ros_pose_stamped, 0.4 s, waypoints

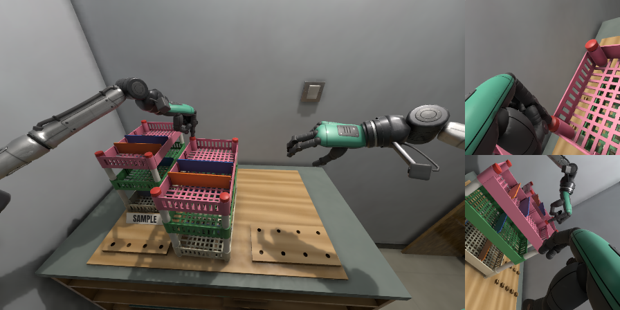R 430 -245 1197, 45 30 -84, 17 90 41, 70, tips 15 4 124, 23 89 125, 6 89 125, -10 41 66, -21 39 59. L 615 84 1195, 16 -13 -98, -64 74 -20, 0, tips 21 -44 80, 17 -47 124, 6 -43 75, -10 -41 66, -22 -39 60. Base. Camera 97 -9 1442, 83 -9 -56, -10 -99 0
right_pose: {position: {x: 0.4299, y: -0.2447, z: 1.1972}, orientation: {x: 0.131, y: 0.951, z: 0.187, w: 0.210}}
right_gripper: {position: 0.0699}
right_thumb: {thumb_x: 0.0150, thumb_y: 0.0042, thumb_z: 0.1241}
right_index: {index_x: 0.0233, index_y: 0.0889, index_z: 0.1253}
right_middle: {middle_x: 0.0065, middle_y: 0.0892, middle_z: 0.1254}
right_ring: {ring_x: -0.0101, ring_y: 0.0405, ring_z: 0.0656}
right_little: {little_x: -0.0213, little_y: 0.0389, little_z: 0.0591}
left_pose: {position: {x: 0.6150, y: 0.0836, z: 1.1953}, orientation: {x: -0.350, y: 0.931, z: -0.090, w: 0.055}}
left_gripper: {position: 0.0000}
left_thumb: {thumb_x: 0.0209, thumb_y: -0.0443, thumb_z: 0.0803}
left_index: {index_x: 0.0174, index_y: -0.0468, index_z: 0.1241}
left_middle: {middle_x: 0.0059, middle_y: -0.0434, middle_z: 0.0745}
left_ring: {ring_x: -0.0102, ring_y: -0.0407, ring_z: 0.0664}
left_little: {little_x: -0.0220, little_y: -0.0390, little_z: 0.0596}
base: {forward: 0.0000, left: 0.0000, turn_left: 0.000}

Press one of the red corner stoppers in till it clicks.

right_pose: {position: {x: 0.4333, y: -0.2446, z: 1.1964}, orientation: {x: 0.131, y: 0.951, z: 0.186, w: 0.208}}
right_gripper: {position: 0.0701}
right_index: {index_x: 0.0232, index_y: 0.0891, index_z: 0.1252}
right_ring: {ring_x: -0.0102, ring_y: 0.0404, ring_z: 0.0658}
right_little: {little_x: -0.0210, little_y: 0.0390, little_z: 0.0592}
left_pose: {position: {x: 0.6160, y: 0.0844, z: 1.1909}, orientation: {x: -0.350, y: 0.932, z: -0.077, w: 0.047}}
left_thumb: {thumb_x: 0.0209, thumb_y: -0.0446, thumb_z: 0.0804}
left_index: {index_x: 0.0175, index_y: -0.0474, index_z: 0.1239}
left_middle: {middle_x: 0.0059, middle_y: -0.0432, middle_z: 0.0747}
left_ring: {ring_x: -0.0102, ring_y: -0.0400, ring_z: 0.0668}
left_little: {little_x: -0.0226, little_y: -0.0384, little_z: 0.0597}
base: {forward: 0.0000, left: -0.0001, turn_left: 0.000}
